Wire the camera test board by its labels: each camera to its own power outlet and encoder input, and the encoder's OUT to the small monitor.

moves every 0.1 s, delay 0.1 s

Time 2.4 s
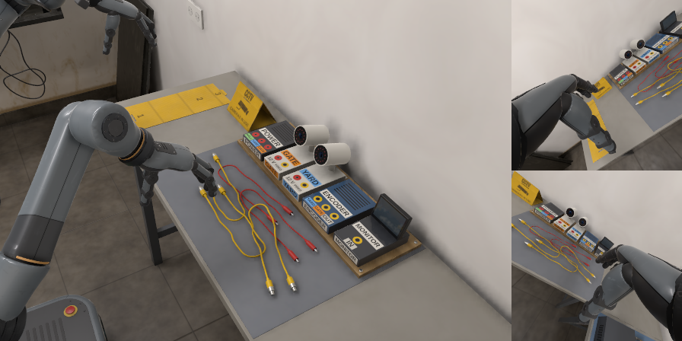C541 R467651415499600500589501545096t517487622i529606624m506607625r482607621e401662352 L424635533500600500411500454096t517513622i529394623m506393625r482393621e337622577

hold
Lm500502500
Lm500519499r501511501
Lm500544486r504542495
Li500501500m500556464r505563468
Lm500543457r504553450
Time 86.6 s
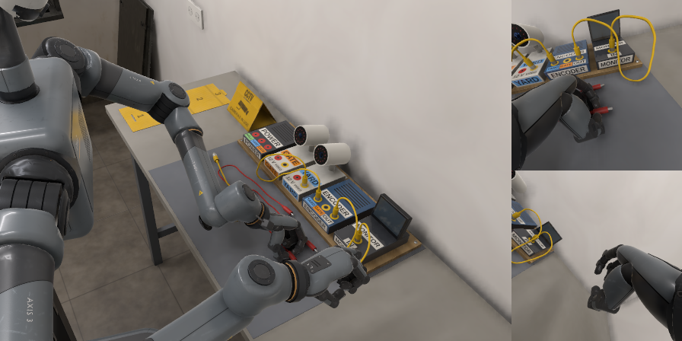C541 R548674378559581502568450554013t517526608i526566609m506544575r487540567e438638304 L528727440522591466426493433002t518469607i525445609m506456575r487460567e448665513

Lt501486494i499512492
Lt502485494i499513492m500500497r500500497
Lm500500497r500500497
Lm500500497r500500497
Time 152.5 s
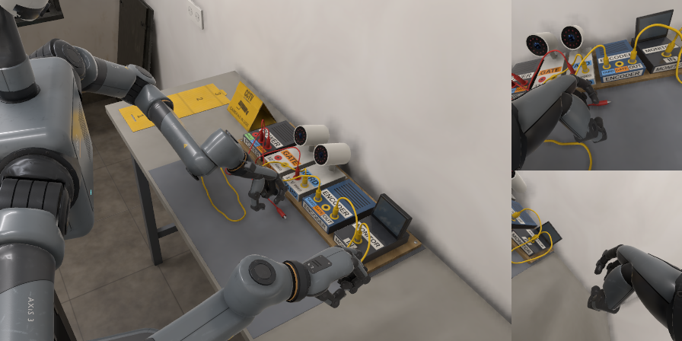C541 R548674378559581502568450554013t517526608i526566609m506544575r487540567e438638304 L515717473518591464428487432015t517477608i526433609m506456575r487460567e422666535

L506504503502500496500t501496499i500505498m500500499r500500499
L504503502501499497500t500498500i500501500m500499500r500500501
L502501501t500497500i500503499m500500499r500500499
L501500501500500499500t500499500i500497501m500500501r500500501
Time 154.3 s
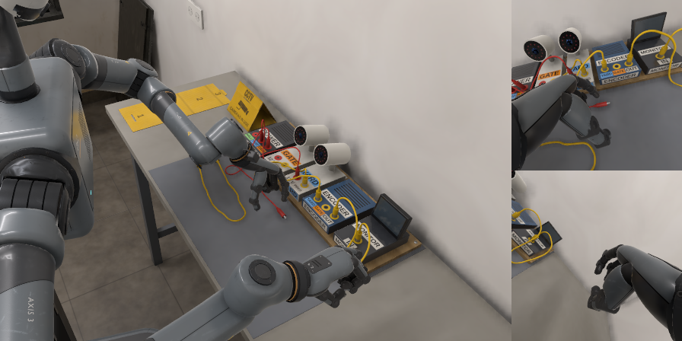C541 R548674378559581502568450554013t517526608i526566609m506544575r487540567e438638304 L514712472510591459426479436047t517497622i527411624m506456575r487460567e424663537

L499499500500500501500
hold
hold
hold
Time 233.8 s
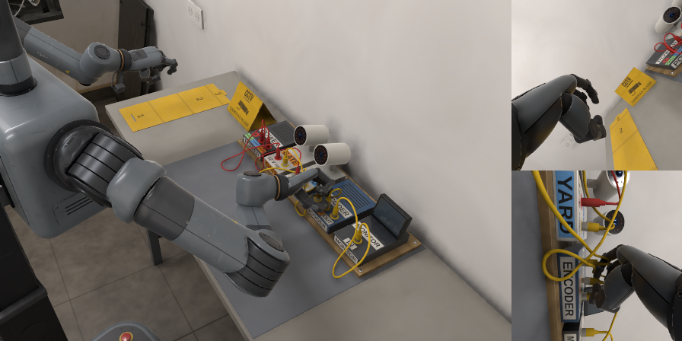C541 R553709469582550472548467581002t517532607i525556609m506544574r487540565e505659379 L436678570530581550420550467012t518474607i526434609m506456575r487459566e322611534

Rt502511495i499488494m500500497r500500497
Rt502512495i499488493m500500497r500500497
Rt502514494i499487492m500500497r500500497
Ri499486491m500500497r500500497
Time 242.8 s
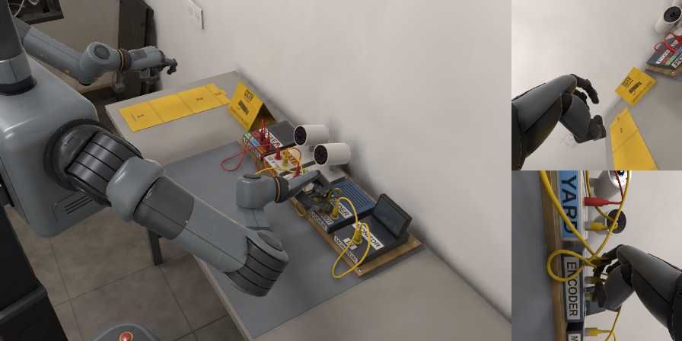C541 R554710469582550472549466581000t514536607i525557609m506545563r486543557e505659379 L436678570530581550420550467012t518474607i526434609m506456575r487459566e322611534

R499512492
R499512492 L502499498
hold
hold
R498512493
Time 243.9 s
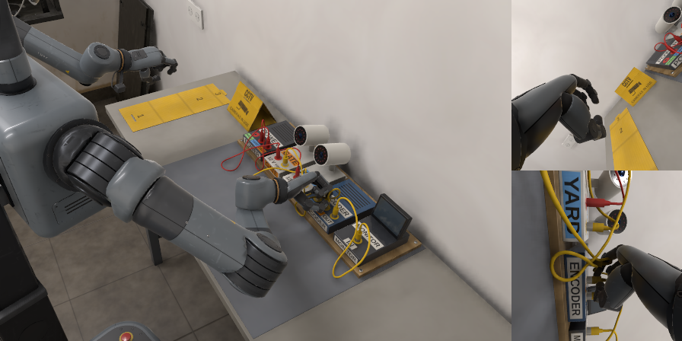C541 R553711469582550472549465580000t513538606i525558610m506545563r486543557e505660379 L436678570530581550420550467012t518474607i526434609m506456575r487459566e322611534

hold
R497512494
L501499499
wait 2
R498507496
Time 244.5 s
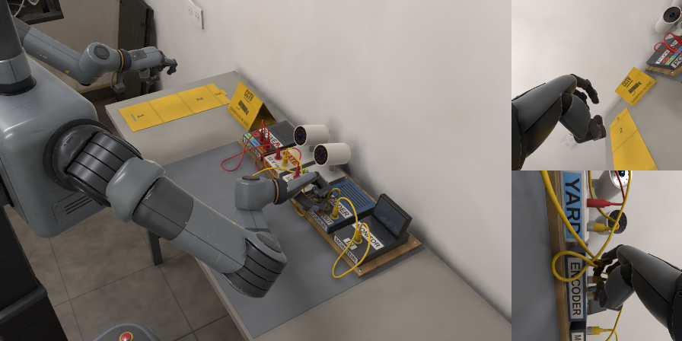C541 R553711469582550472549465580000t512539606i525559610m506545563r486543557e504660379 L436678570530581550420550467012t518474607i526434609m506456575r487459566e322611534

R499503497
R499501498
R500500498t510522485
Rt508516491i498478485m500500503r500499502
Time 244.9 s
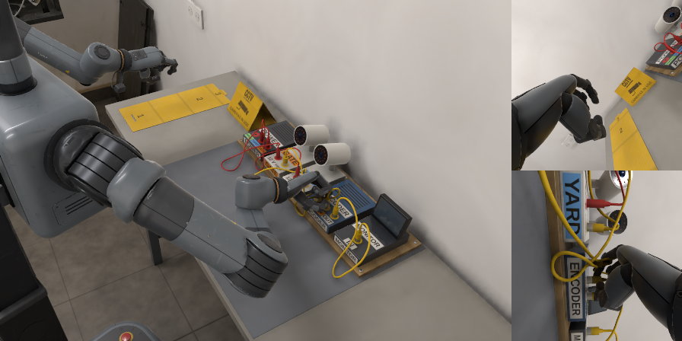C541 R553711469581551472549467580000t512539606i525559610m506545563r486543557e505660379 L436678570530581550419549467012t518474607i526434609m506456575r487459566e322611534

R499500498t506501498i500494495m500500506r500498506
Rt504490502i501506499m500499510r500498508
Rt504488502i501509499r500500507
Rt503488502i501509500m500500505r500500505
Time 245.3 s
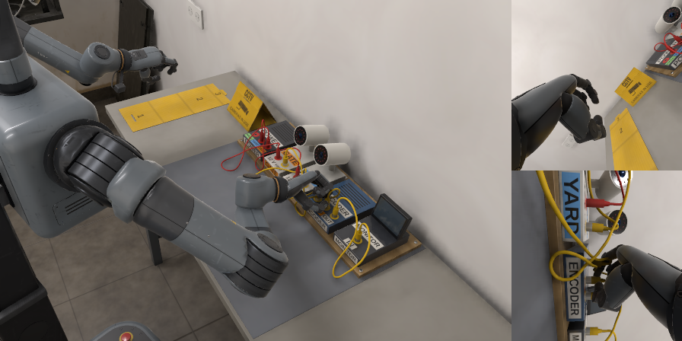C541 R553711469581551471549467581000t515535607i525559609m506544569r487541562e505660379 L436678570530581550420550467012t518474607i526434609m506456575r487459566e322611534

Rt501494500i501507500m500500503
Rt500499499
hold
Ri500500501
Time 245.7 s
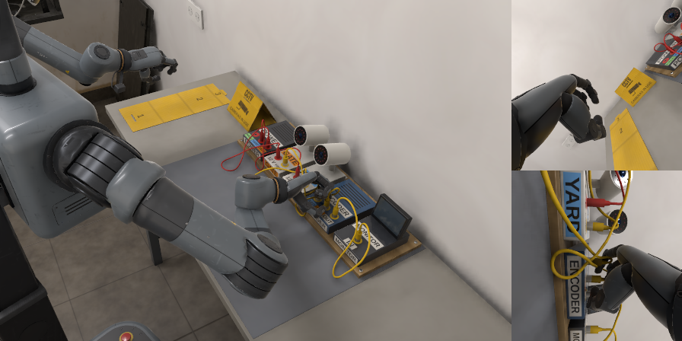C541 R553711468581551471549468581015t518525608i526568609m506544574r487541567e505660378 L436677570530581550419550467012t518474607i526434609m506456575r487459566e322611534

Rt500501500i500499500
Ri500498500
hold
R500500500i500498500
R500497500i500498500
R499493500
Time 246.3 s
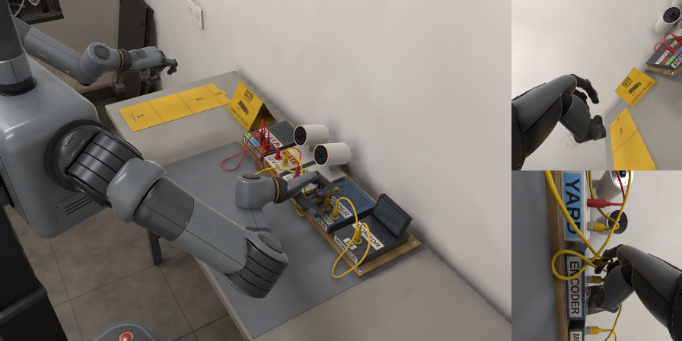C541 R553711469581551471549468581013t518527608i526568609m506544575r487541567e505660379 L436678570530581550420550467012t518474607i526434609m506456575r487459566e322611534

R497489501
R493485503e504494499
R486484505
R479485506
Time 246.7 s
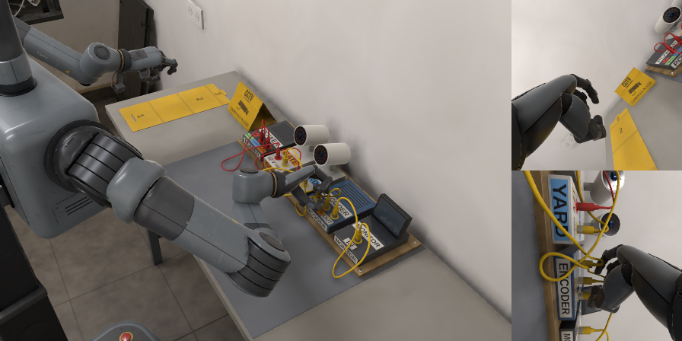C541 R550706469581551472549468581012t518527608i526566609m506544575r487541567e506658378 L436678570530581550420549467012t518474607i526434609m506456575r487459566e322611534

R471486504
R465487498
R464486487
R466482476e497491481
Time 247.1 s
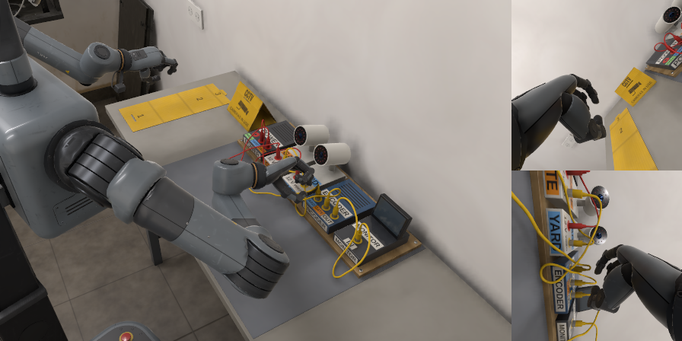C541 R538700469581551472549468581012t518527608i526566609m506544575r487541567e505659378 L436678570530581550420549467012t518474607i526434609m506456575r487459566e322611533

R471477466e497482473
R476474459e496474467
R480476460e495471467
R484478466e496470473
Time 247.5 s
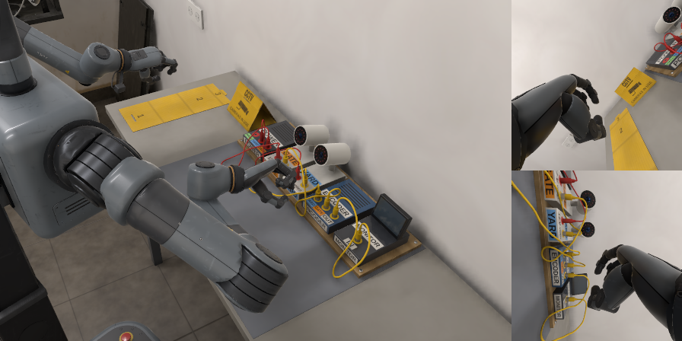C541 R526690454581551472548468581012t518527608i526566609m506544575r487541567e504653367 L436678570530581550420550467012t518474607i526434609m506456575r487459566e322611534

R489485476
R493491485
R497496492
R499498496
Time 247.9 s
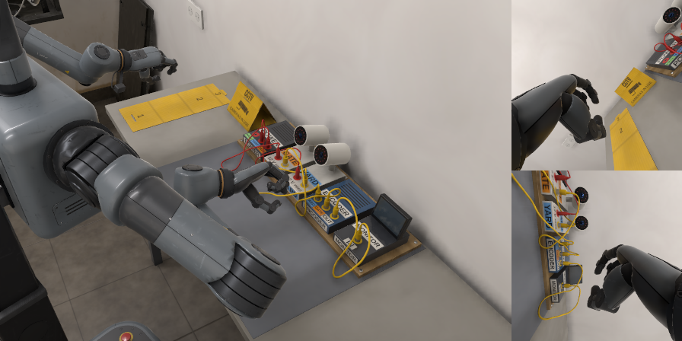C541 R522685445581551472549468581012t518527608i526566609m506544575r487541567e502643358 L436678570530581550420550467012t518474607i526434609m506456575r487459566e322611534

hold
hold
hold
hold
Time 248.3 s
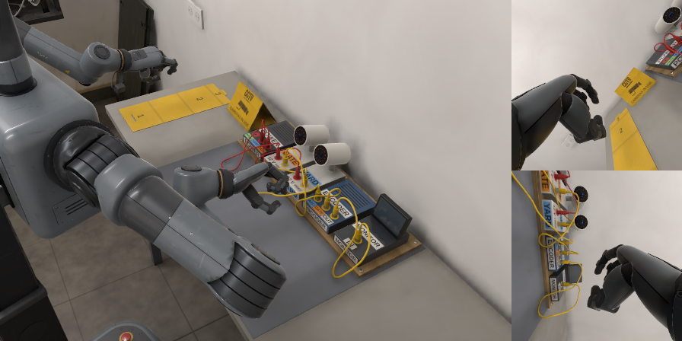C541 R522684444581551471549468581012t518527608i526566609m506544575r487541567e502642358 L436678570530581550420550467012t518474607i526434609m506456575r487459566e322611534

hold
hold
hold
hold
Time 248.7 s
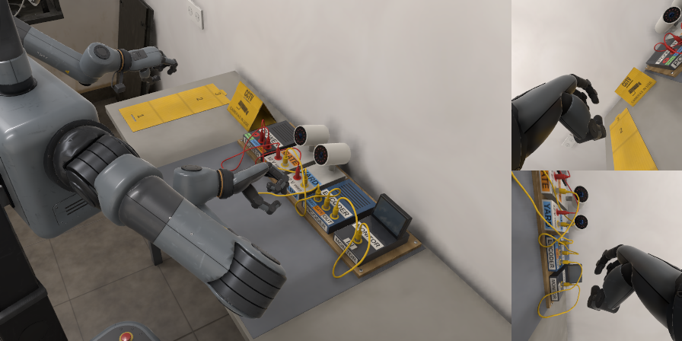C541 R522684444581551471549468581012t518527608i526566609m506544575r487541567e502642358 L436678570530581550420550467012t518474607i526434609m506456575r487459566e322611534

done
